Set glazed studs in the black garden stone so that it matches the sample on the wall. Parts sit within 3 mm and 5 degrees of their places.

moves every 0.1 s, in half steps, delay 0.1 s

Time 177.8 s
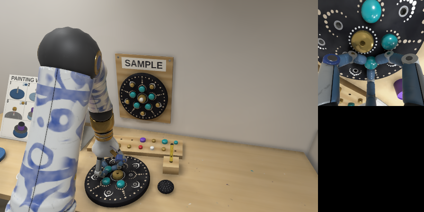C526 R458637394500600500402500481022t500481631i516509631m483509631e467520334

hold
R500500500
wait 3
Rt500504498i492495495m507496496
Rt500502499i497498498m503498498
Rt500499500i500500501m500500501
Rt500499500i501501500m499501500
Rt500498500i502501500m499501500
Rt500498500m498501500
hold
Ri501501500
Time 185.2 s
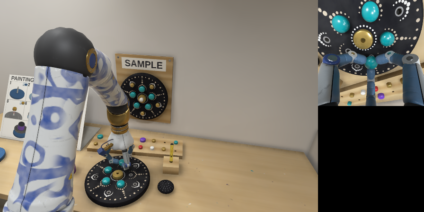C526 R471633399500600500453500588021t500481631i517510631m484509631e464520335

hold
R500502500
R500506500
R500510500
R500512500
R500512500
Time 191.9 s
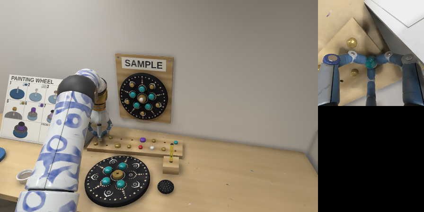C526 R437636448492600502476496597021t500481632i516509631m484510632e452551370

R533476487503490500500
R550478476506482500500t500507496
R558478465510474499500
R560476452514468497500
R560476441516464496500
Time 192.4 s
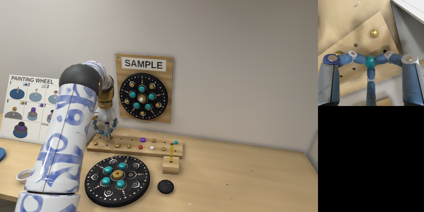C526 R447631443493600506461491592021t500481632i516509632m484510632e457542364

R557480432514464494500
R553482428513464493500
R547486425510464493500
R544488422506464492500
R543492421499464493500
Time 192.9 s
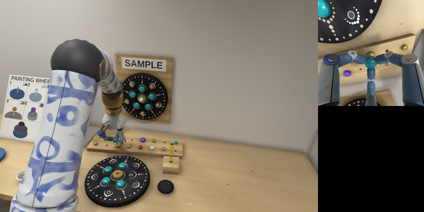C526 R461626425494598517433484573021t500481632i516509632m484510632e465526345

R541494422490462493500
R540500424483462494500
R537504427482464496500
R534510427482466499500
R536514428483466500500
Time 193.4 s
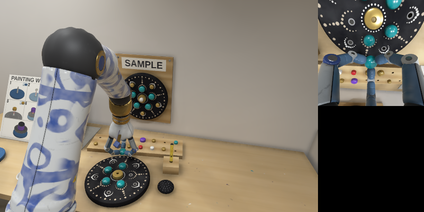C526 R471626405496600507412493547021t500481632i516509632m484510632e468520333

R534522435484468501500m509493493
R531524444487476501500
R523524458490486501500
R517518472494494500500
R511512486497498500500
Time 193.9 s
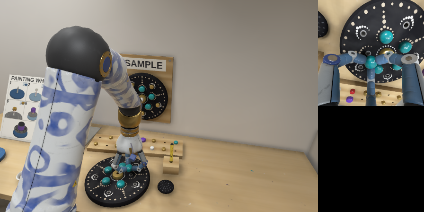C526 R478632390494600495404496528021t500481632i515509632m484510632e472519330

hold
hold
hold
R499502501
R499506501
R499510501
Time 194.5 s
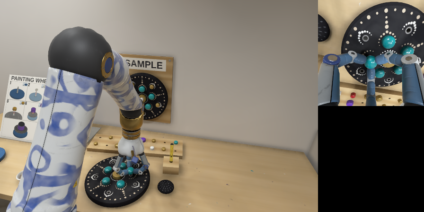C526 R479633389494600494404496528021t500481632i515509632m483510632e473519330

R500512500
R500510500
R500510500
R500510500
R500512500
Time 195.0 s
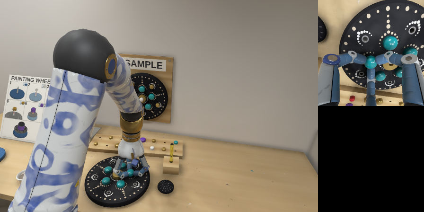C526 R479636389494600494404496528021t500481632i515509631m483509632e474520332

R500508500
R500506500i492496496
hold
hold
R500500500
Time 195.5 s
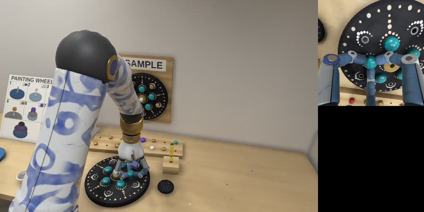C526 R479637389494600494404496528021t500481632i515509631m483509632e474520332

Ri493496498m510494493
hold
hold
R500500500
hold
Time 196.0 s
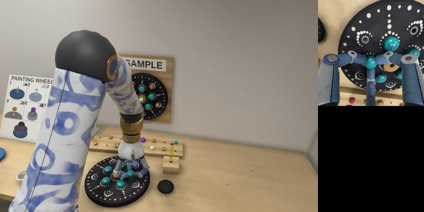C526 R479637389494600494404496528021t500481632i515509631m483509632e474520332

hold
hold
R500500500
hold
hold
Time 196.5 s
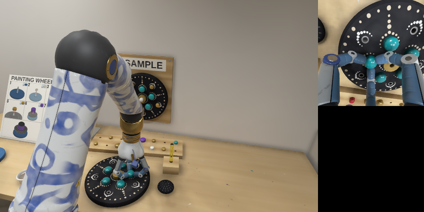C526 R479637389494600494404496528021t500481632i515509632m483509632e474520332

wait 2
Rt500504498i496497498m506496497
Rt500501500i499500500m501500500
Rt500499500i501500500m499500500
Rt500498500i502501500m498501500
Rt500498499i502501500
Rt500498499i502502500m498501499
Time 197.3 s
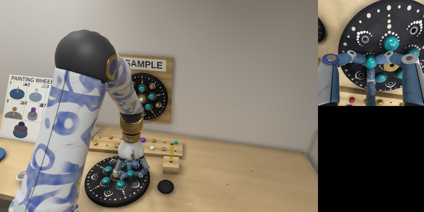C526 R479637389494600494404496528025t500479632i516509632m482510632e474520332

Rt500498500i502501500
Ri502501500m499501500
R500494500
R500484500i502501501m499501501
R499476510501502499500t500501500i500500501
R496472527507504496500t500503499i497498499m503498499
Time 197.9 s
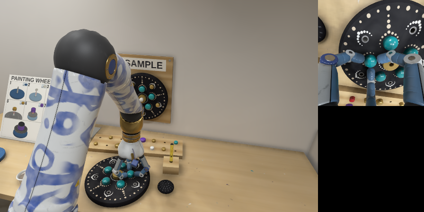C526 R479635389494600494404496528029t500477632i519511632m480511632e473520331

R491472545514506494500t500502500i499499500m501499500
R489476562523510494500t500502500i497499499m503499499
R486482576525512494500t500504499i494497497m506497497
R484486589523514494500t500499500i499500500m501500500
R483496596511514497500t500502499i497498498m503498498
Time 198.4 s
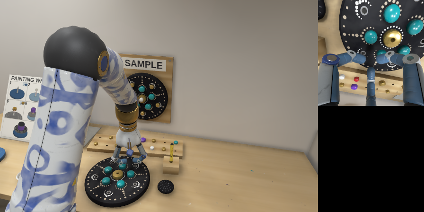C526 R477629402499600508406496534023t500480632i516510632m483510631e470519331

R483506599494516500500t500499501i503502502m497501502
R484514595483514503500m498501502
R487520578482512501500
R491522554487508501500
R494518534494504500500
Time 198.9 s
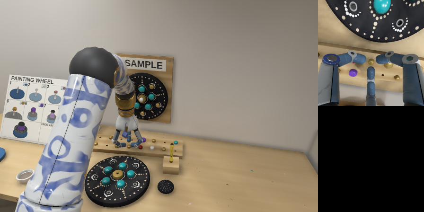C526 R473630425500600503411499546024t500480632i517510632m483510632e471531351

R497512520
hold
hold
hold
R503514500
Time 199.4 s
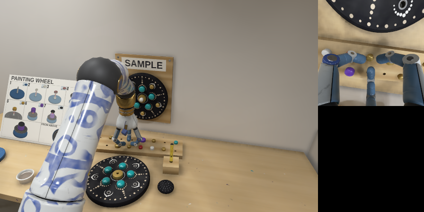C526 R472633430500600500412500547024t500480632i517510632m483510633e471537356

R504526501
R504528501
R501518499
R500510497
hold
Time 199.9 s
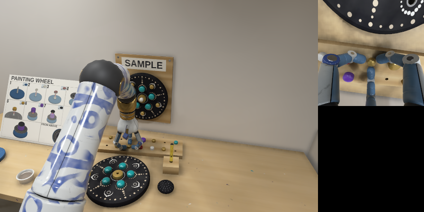C526 R473638430500600500412500547024t500480632i517510632m483510633e472538358

hold
Rt500503500i498498500m502499500
Rt500505500i496497500m504498500
hold
Rt500504500i496498500m504498500
R500500500t500499500i499500499m501499499
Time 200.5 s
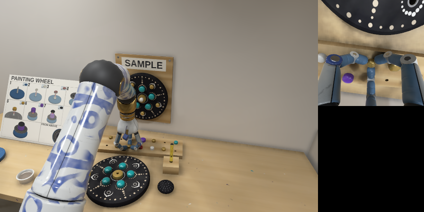C526 R473638430500600500412500547017t500484632i514508632m485509632e472538358

Rt500501498i496498497m504497497
Rt500504496i493496494m508495494
Rt500506496i491495493m510494493
R500498500m509495494
R500494500t500503499i495497498m507497497
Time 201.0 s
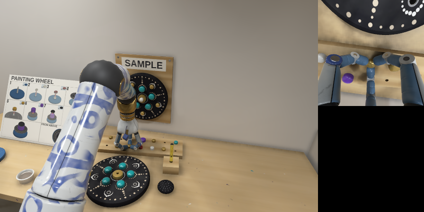C526 R473639430500600500412500547013t500486631i512507630m486507631e472538358

R500488500
R500482500
R501476496t500504498
R507470482500498500500
R511468463i494498496
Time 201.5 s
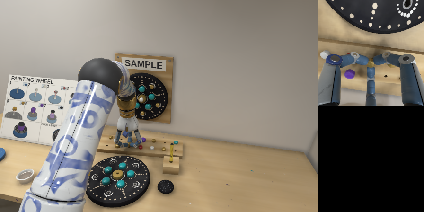C526 R473634430500600500412500547013t500485631i513506632m487507632e471537357

R520468441500496500500
R526474424499494501500
R529486412499494501500i493498496m507496495
R529500410497494500500t500505497i492497495m508495494
R524512422497494500500i491496495m509495494
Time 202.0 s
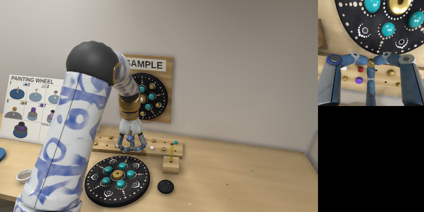C526 R479629412500600501410500543013t500486631i512507631m487507632e473526343

R520520441t500506496i491496494m509494493
R513520462
R507514479t500503498i494498497m506496496
R501508490
hold
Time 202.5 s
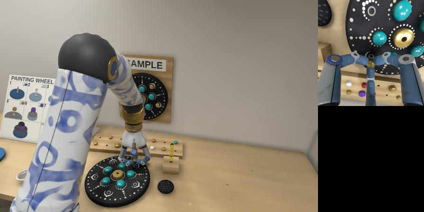C526 R483633400500600500409500541013t500486631i512507631m487507631e473522336

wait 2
R500502500
R500506500
R500510500
R500510500
R499510499
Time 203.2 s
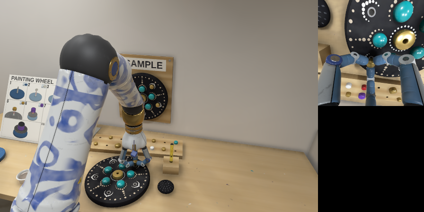C526 R483634400500600499409500541013t500485631i512507631m486507632e473522336

R499510499
R500510500
R500510500
R500508500
R500504500501498499500
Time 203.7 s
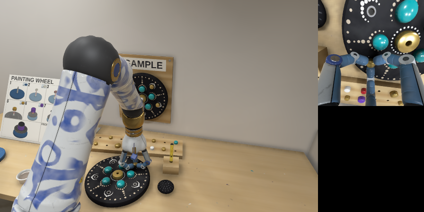C526 R483637400500600499409500541013t500485631i512507631m486507632e474523338

Rt500504498i493497495m508496495
R500502500500500500500t500505498i492496495m509496495
Rt500506497i491496494m510495494
Rt500503498i495498497m505498497
Rt500499500i499500500m500499500
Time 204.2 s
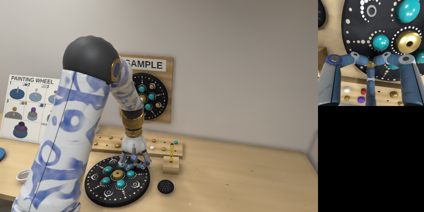C526 R483637400500600500409500541013t500486631i512507631m487507631e474523338

Ri501501500m499500500
Rt500498500i502501500m498501500
Rt500498500
hold
R500494500
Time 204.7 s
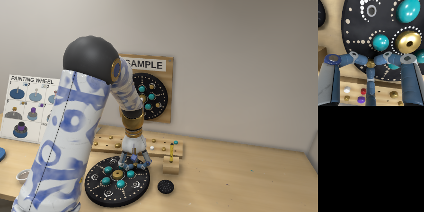C526 R483637400500600500409500541017t500483631i514507631m485508631e474523338

R500480500m499501501
R503472503500504500500t500498500i502502500m498501500
R508476509500512500500t500498501i503502501m498502501
R516484513500522500500t500498501i503502501
R516488516500530500500
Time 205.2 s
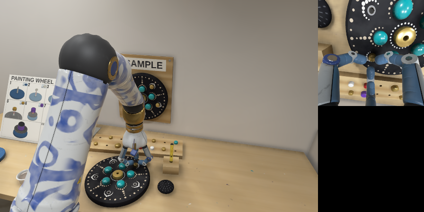C526 R484633401500600500411500546021t500481631i516509631m483509631e473522336

R517486517500534500500t500499501m499501501
R520488517500538500500
R521490518500538500500
R520490520500540500500
R520492520500538500500
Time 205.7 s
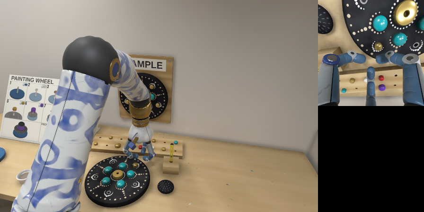C526 R489630406500600500430500572024t500480633i517510632m482510632e473523338

R521494518500538500500
R520494520500538500500
R521496521501540499500
R521496521501538499500
R521498518500538500500
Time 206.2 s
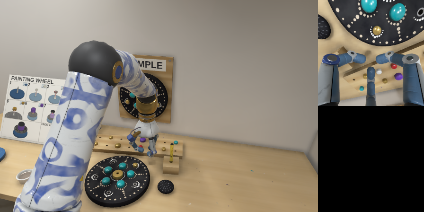C526 R494628411500600500460500592024t500480633i517510632m482510633e474526342

R521498518500538500500
R521500521499538499500
R521500521499538499500
R521502521501540499500
R521502518501540499500
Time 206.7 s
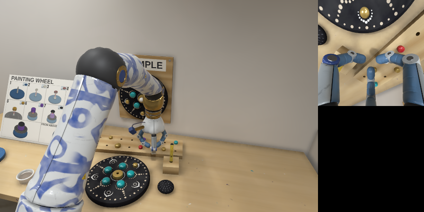C526 R499628416500600499494501600024t500480633i517510632m482510633e475530347

R521504518500538500500
R520506520500538500500
R520506520501538499500
R521508518501538499500
R520510520501538499500
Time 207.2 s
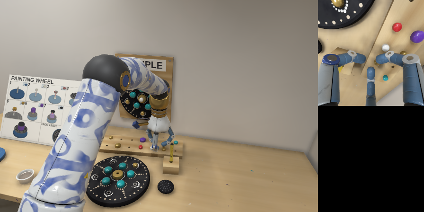C526 R505629421500600500529500596024t500480633i517510632m482510633e476534352

R518510518500534500500
R516510516500528500500
R516512513500520500500
R513512510501510499500
R508510509501504499500
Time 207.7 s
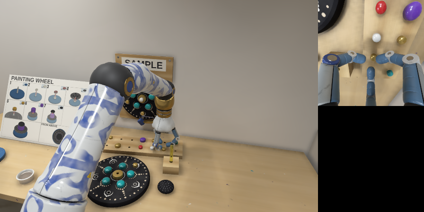C526 R509632425500600499552501585024t500480633i517510632m482510633e477539357

hold
R501500501
hold
hold
R500514500
R499526501
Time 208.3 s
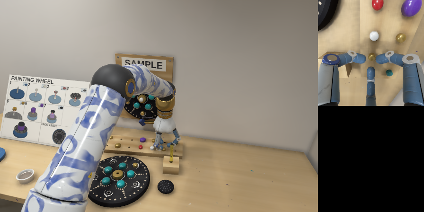C526 R510633426500600500553500585024t500480633i517510632m482510633e478541358

R499528501
R499518499
R499508499
hold
R500500500
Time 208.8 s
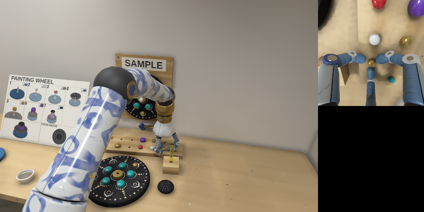C526 R510638426500600500553500585024t500480633i517510632m482510633e478542359

Rt500505500i496498501m504498500
hold
Rt500505500m504498500
Rt500504500i496498500m504498500
Rt500501498i496498497m504498497
Rt500504496i493496494m507496494
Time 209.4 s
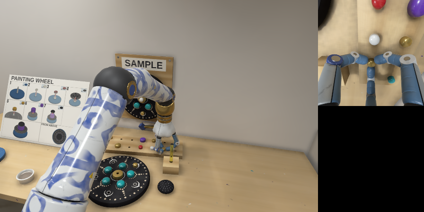C526 R510638426500600500553500585016t500485633i514508633m486508633e478542359

Rt500506495i490494492m510494492
Rm509495494
R500496500t500505497
R500492500
R500484500
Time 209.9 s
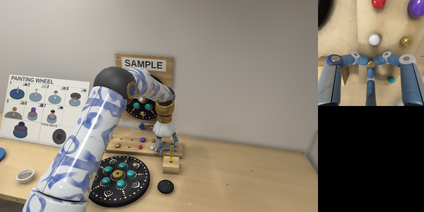C526 R510638427500600500553500585013t500486631i513507631m487507631e478542359

R500478500i491496494
R489474491503500500500
R470474479504500499500
R446474463513500496500
R428474450523500492500
